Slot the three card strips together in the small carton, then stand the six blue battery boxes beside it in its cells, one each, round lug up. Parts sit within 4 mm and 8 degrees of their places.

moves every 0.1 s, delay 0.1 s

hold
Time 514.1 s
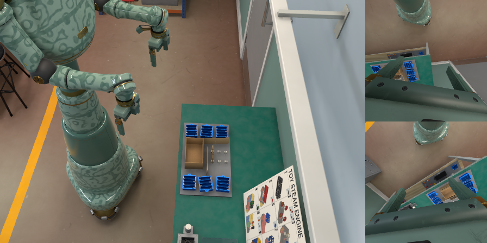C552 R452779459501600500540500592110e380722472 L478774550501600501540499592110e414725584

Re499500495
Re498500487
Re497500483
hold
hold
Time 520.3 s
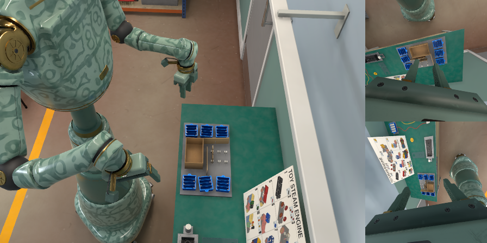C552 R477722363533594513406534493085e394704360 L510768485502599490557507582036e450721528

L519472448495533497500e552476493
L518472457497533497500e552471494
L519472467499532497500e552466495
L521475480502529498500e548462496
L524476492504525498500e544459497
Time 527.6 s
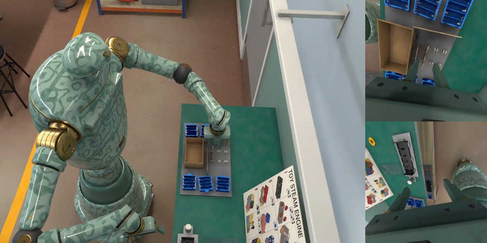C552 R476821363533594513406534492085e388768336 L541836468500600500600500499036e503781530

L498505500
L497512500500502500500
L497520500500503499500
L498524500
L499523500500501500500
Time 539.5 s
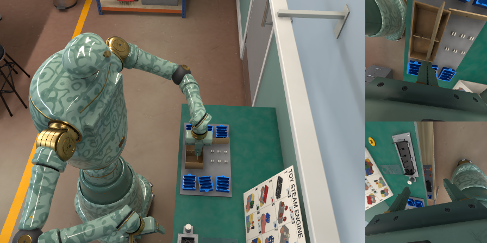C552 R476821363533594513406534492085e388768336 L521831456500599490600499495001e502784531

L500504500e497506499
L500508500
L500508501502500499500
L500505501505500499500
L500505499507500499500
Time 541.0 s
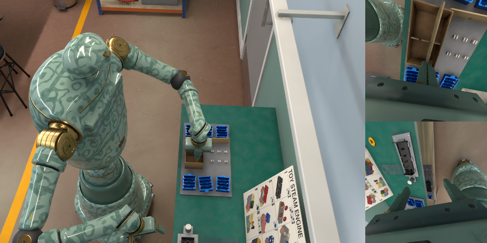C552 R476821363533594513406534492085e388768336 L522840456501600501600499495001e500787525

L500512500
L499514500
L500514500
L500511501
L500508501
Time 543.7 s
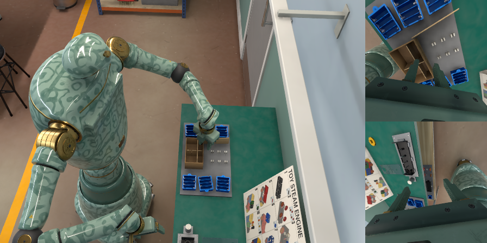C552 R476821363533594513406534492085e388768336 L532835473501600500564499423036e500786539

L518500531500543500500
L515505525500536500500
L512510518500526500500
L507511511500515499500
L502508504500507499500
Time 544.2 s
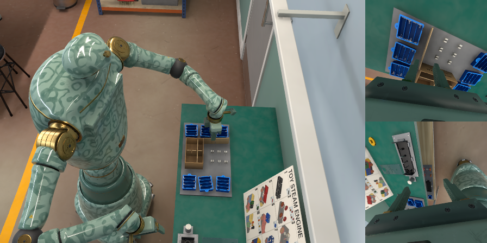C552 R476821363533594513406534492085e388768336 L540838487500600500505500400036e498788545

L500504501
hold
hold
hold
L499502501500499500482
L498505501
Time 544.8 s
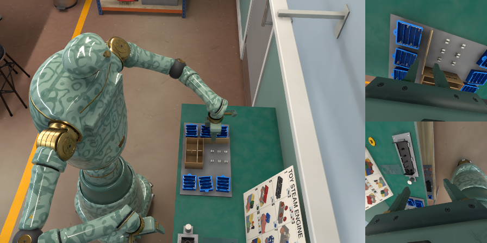C552 R477821363533594513406534492085e388768336 L541840487501600500501500400036e497788545

L497512501
L498519501
L499519501
L499516501
L499509500
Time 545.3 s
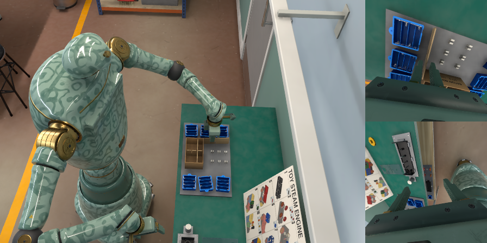C552 R477822363533594513406534492085e388768336 L540848488500600500502500400018e495792545

hold
L500500500
L500500500500499500482
hold
hold
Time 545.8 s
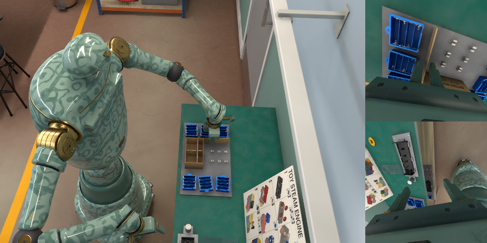C552 R477821363533594513406534492085e388768336 L540850488500600500503500400001e495792544

hold
hold
hold
L500495501
L500488501
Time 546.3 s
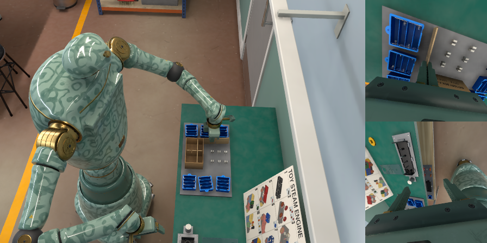C552 R477822363533594513406534492085e388768336 L540849488501600500502500400001e495792545

L500475500
L500463500
L500455500
L498453499500498501500
L494451496500490501500
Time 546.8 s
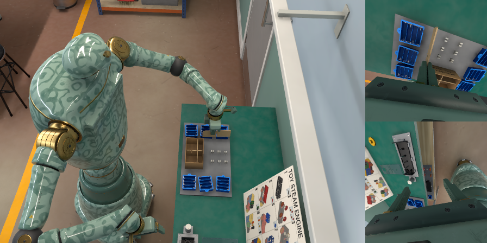C552 R477821363533594513406534492085e388768336 L540829488501600499504499400001e500783548

L488455491500481502500
L482466485500471503500
L477478480500462504500
L474488478499456504500
L473496477498455503500e503494495
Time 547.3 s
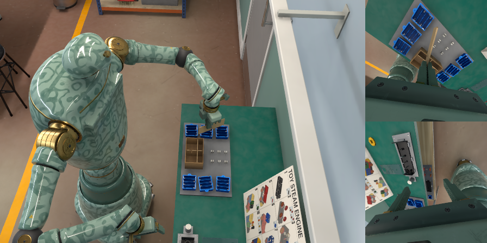C552 R477822363533594513406534492085e388768336 L530814479498600498558499418001e505770547

L472500477497454503500
L473502477497455503500
L477509479498459502500
L480516482498465501500
L486523488498476501500
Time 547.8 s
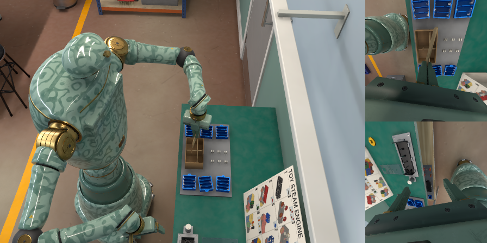C552 R476822363533594513406534492085e388768336 L517817467499600491598499483001e506770543

L492528494498486500500
L496528498499494500500
L498526499
L500518500
L500510500
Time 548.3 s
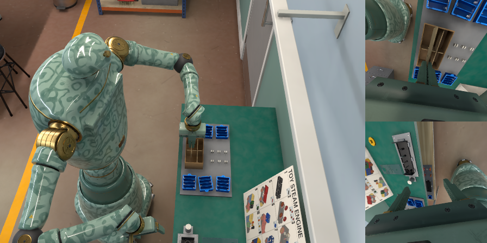C552 R477822363533594513406534492085e388768336 L515831465500599489600499496001e503778542

hold
hold
hold
L501502500
L502504499e498506497
L501505499
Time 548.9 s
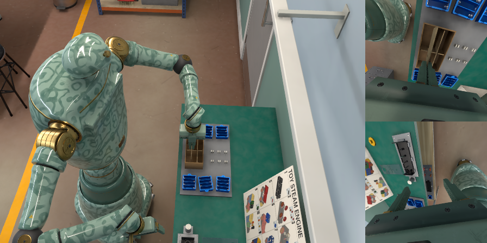C552 R476822363533594513406534492085e388768336 L515833465500599489600499496001e503780542

L500505500
L500504500502500499500
L500505501504500499500
L500506500507500499500
L499508498508500500500
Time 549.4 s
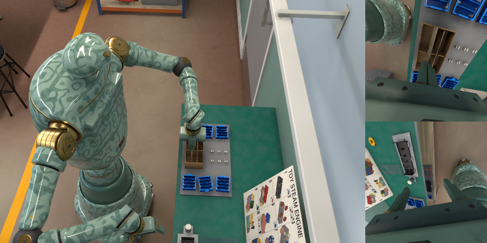C552 R476821363533594513406534492085e388768336 L516836465501600495600499496001e503781539

L499512498505500500500
L500515500
L500515501
L500514500
L499514500
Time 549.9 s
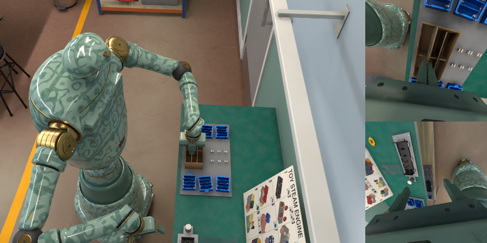C552 R477821363533594513406534492085e388768336 L516844464501600500600499496001e502784535

L500514500
L500511500
L500507501
L499503500
hold
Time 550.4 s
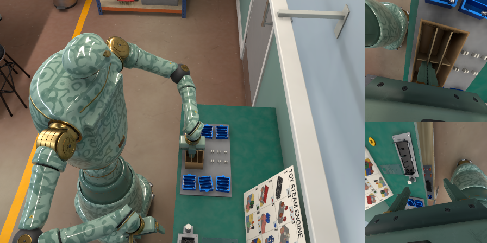C552 R476821363533594513406534492085e388768336 L516849465501600500600499496001e500786535

hold
hold
L500500500500501500516
hold
L500500500500500500500
hold
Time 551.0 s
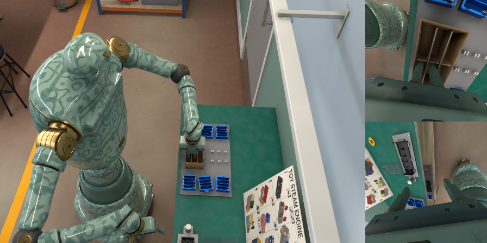C552 R476822363533594513406534492085e388768336 L516849464501600500600499495017e500786535

L500496500
L500491500
L500482501
L499472501
L499471495497500500500
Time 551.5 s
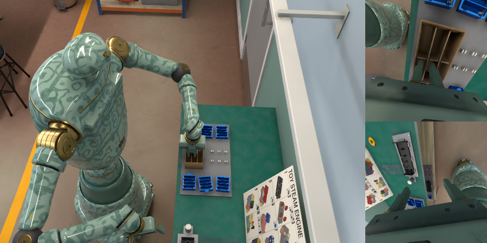C552 R477822363533594513406534492085e388768336 L516843464501600500600499495017e502782536

L498481485491500501500
L496495473484500501540
L494506462478500501540
L494510464480500501540
L496510477487500500528
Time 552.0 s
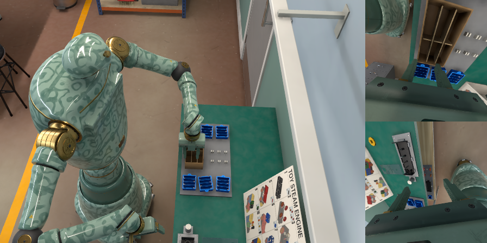C552 R476822363533594513406534492085e388768336 L514839451500597474600499495068e499788536

L499507489494500500500
hold
hold
L499500500
hold
hold
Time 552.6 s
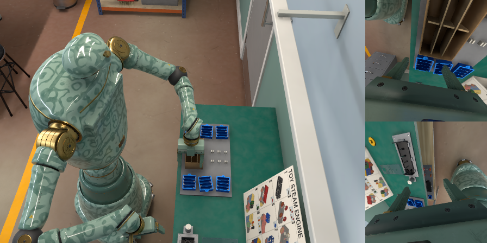C552 R476821363533594513406534492085e388768336 L513841447500594467600499495085e498791536

L500503500499500500460
L500508499499500500460
L500519496499499500460
L499527494499499500474
L499527494
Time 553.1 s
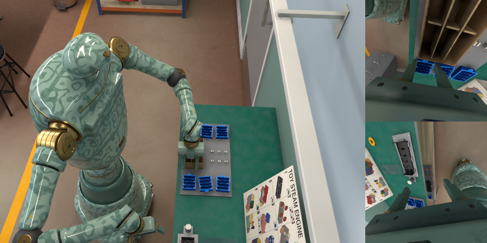C552 R476822363533594513406534492085e388768336 L513849445499594465600499496039e495794534

L499520494
L499511496
L499504497
hold
hold
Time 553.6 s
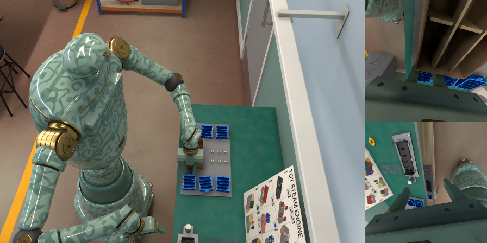C552 R476821363533594513406534492085e388768336 L513855443500594465600499496028e493797531

L500500500500500500483
hold
hold
L500499501
hold
L500499500500500500494
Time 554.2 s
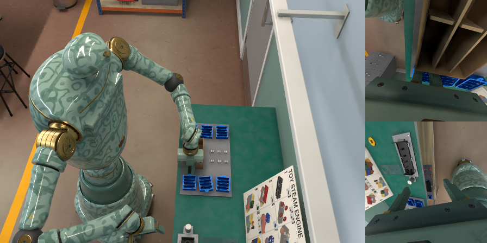C552 R476822363533594513406534492085e388768336 L513855443500594465600499496015e493797532

hold
hold
hold
L500494501
L500487501
L500472501502502499500
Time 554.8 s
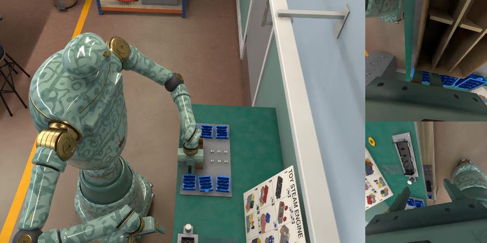C552 R477822363533594513406534492085e388768336 L513853443500594465600499496015e494796532

L499458502505505499500
L499450507513513498500
L500448513522521497500
L502452516528528493500
L504459518531532488500
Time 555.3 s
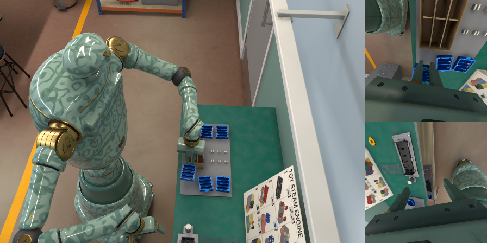C552 R477821363533594513406534492085e388768336 L513830447499599488596498473015e506776523

L506472519532534483500
L508484518530534479500e503471470
L509491516526534475500e500482479
L510492514523535472500e499487484
L510492511519534470500e500482487
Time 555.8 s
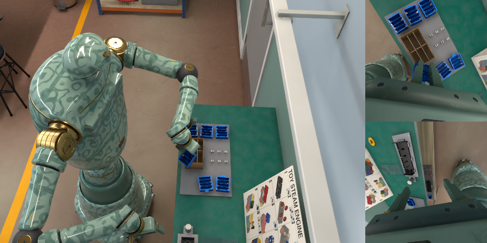C552 R477822363533594513406534492085e388768336 L517819456542586529560497420015e508761510

L509491508515534468500e500475487
L508493507511532468500e500483492
L506496505506529470500
L504506503503522478500
L502514502501514486500e498522506
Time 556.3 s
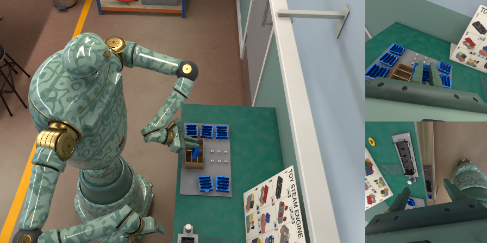C552 R476822363533594513406534492085e388768336 L521816460591541503504499400015e508757507

L500514501500506494500e498520505
L499511501500502498500
hold
L500501500
L500500500
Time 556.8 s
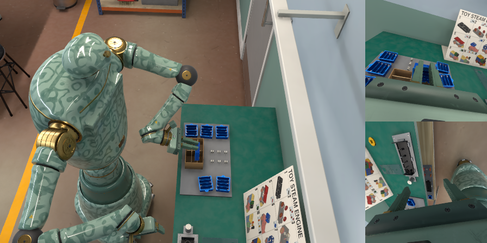C552 R476821363533594513406534492085e388768336 L521822460594533495495500400015e507763508

hold
L500500500
L504500500
L507501500
L508501501
L507501501499500501500
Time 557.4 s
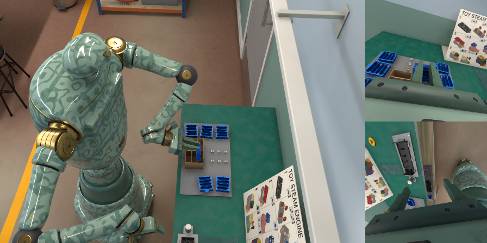C552 R476821363533594513406534492085e388768336 L523822460594533496495500400015e508762509

L504502501
L500503500
L499505500
L499507500
L500510500
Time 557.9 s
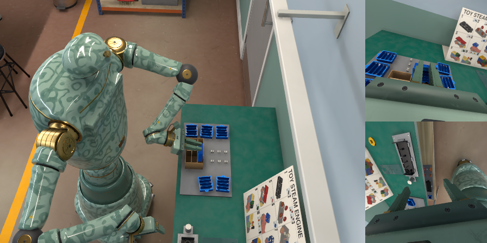C552 R476822363533594513406534492085e388768336 L525824460594534495496499400015e508763509

L500513501
L500516501e496515500
L499518500e496520505
L500517500e496521507
L500515500500501501500e496518508
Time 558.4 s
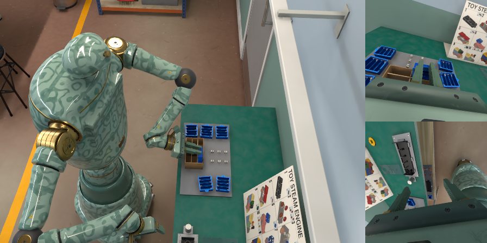C552 R476822363533594513406534492085e388768336 L525832460594534496496499400015e506771510

L500511500e497513507
L500506500e497509505
L499503501
hold
hold
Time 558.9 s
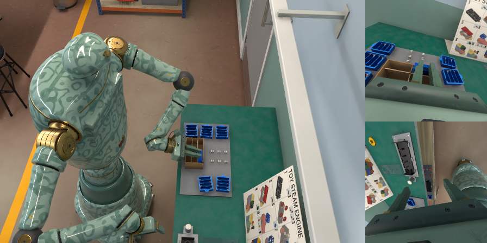C552 R476821363533594513406534492085e388768336 L525837460594534495495499400015e505775512

hold
L500500500500499500511
hold
hold
hold
L499497500
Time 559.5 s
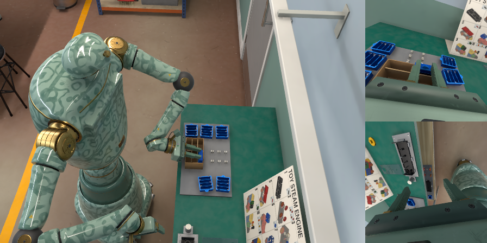C552 R476822363533594513406534492085e388768336 L525837460594534496496499400026e504776512

L497492500
L494484501
L490474501500500501500
L492475501500497504500
L499483500500492508500
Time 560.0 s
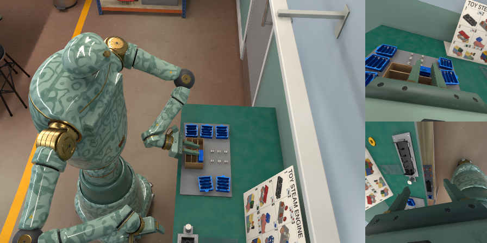C552 R476821363533594513406534492085e388768336 L522828460593537497497499400026e506774516

L508494500500485515540
L515502499498477523540
L519505497494472528540
L519505495490470530519
L519504494486470530500
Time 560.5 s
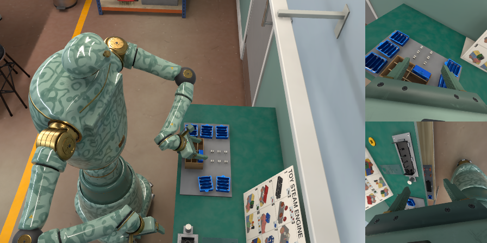C552 R476822363533594513406534492085e388768336 L530828459563573527540499409085e506771514

L519504492483470528500
L520503490480470526500
L520502488477470523500
L521504487474469520500
L523506486472469516500
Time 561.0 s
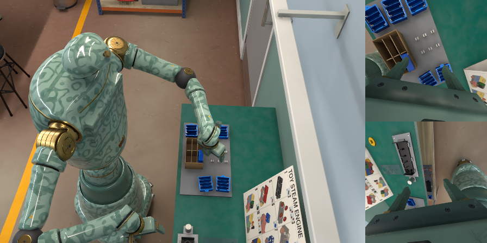C552 R477822363533594513406534492085e388768336 L541830453507599511584499446085e506771513

L524511485472471512500
L523519484473473509500
L519525487478478505500
L513527491486486501500
L507523495492493500500
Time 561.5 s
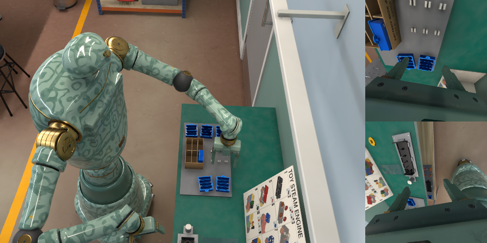C552 R477822363533594513406534492085e388768336 L552840446496595468599500488085e503780515

L502514497497498499500
L500507499
hold
hold
L499500500
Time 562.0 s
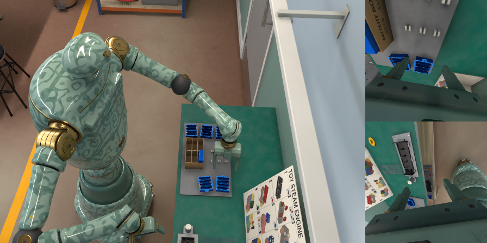C552 R477821363533594513406534492085e388768336 L552844445498594465599499490085e502782514

hold
hold
L499502500500500500460
L498506498501500500460
L498513496501500500460
L498519495501500500476
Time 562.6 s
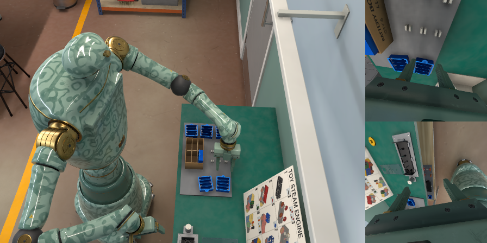C552 R476821363533594513406534492085e388768336 L552847444497594466599499490043e501782512

L498520494
L499516495
L499509496
L499503497
hold
